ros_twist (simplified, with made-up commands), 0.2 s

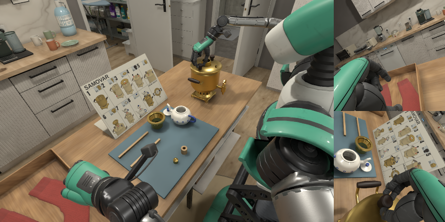R 507 -291 241, -1 0 -100, 65 76 -1, 20, tips 15 30 124, 24 66 125, 6 64 125, -10 40 62, -21 40 56. L 413 455 279, 49 -10 -86, -85 -25 -46, 32, tips 16 -14 124, 15 -79 126, 6 -44 74, -10 -40 66, -21 -39 60. Base. Camera 94 520 699, 48 -59 -65, -80 -59 -6

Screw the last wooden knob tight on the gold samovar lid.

right_twist: {linear: {x: -0.007, y: 0.000, z: 0.000}, angular: {x: 0.01, y: -0.01, z: -1.78}}
right_gripper: {position: 0.005}
right_thumb: {thumb_x: 0.000, thumb_y: 0.000, thumb_z: 0.000}
right_index: {index_x: 0.000, index_y: 0.000, index_z: 0.000}
right_middle: {middle_x: 0.000, middle_y: 0.000, middle_z: 0.000}
right_ring: {ring_x: 0.001, ring_y: -0.002, ring_z: -0.012}
right_little: {little_x: -0.002, little_y: 0.000, little_z: -0.008}
left_twist: {linear: {x: 0.000, y: 0.000, z: 0.000}, angular: {x: 0.00, y: 0.00, z: 0.00}}
left_gripper: {position: 0.032}
left_thumb: {thumb_x: 0.000, thumb_y: 0.000, thumb_z: 0.000}
left_index: {index_x: 0.000, index_y: 0.000, index_z: 0.000}
left_middle: {middle_x: 0.000, middle_y: 0.000, middle_z: 0.000}
left_ring: {ring_x: 0.000, ring_y: 0.000, ring_z: 0.000}
left_little: {little_x: 0.000, little_y: 0.000, little_z: 0.000}
cmd_vel: {linear: {x: 0.000, y: 0.000}, angular: {z: 0.00}}
